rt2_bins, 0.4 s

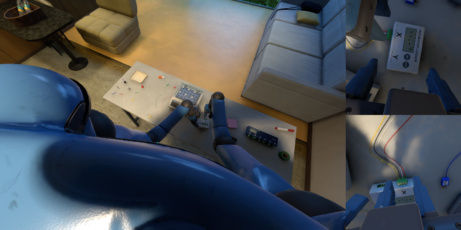R 539 -102 61, -12 -2 -99, 18 -98 0, 34. L 472 -35 68, 8 -46 -88, -98 -18 0, 86. Base. Camera 87 22 894, 39 15 -91, 36 -93 0

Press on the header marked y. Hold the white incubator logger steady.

0 125 131 117 128 128 128 164 127 126 117 128 128 128 22 128 128 128
